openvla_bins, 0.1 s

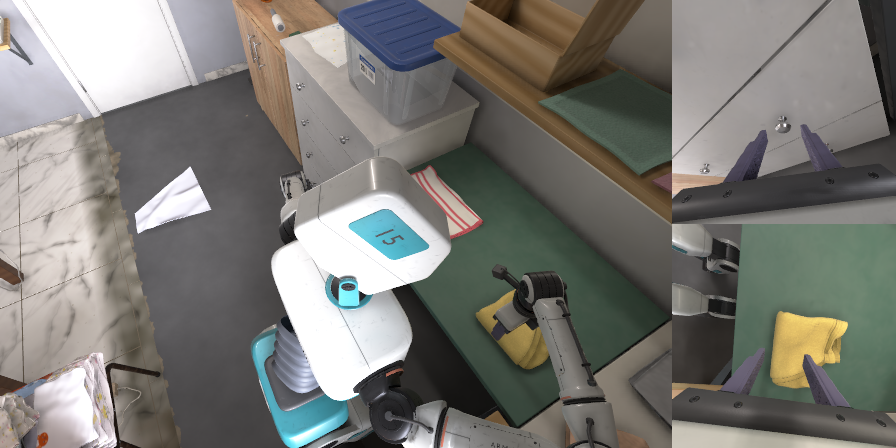R 440 260 934, 15 53 84, 87 -48 15, 70. L 18 -70 1714, 52 -26 81, 41 91 3, 62. Base. Camera 1452, -4 -58 -81

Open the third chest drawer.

128 128 128 128 128 128 140 132 125 134 128 128 128 123 128 128 128
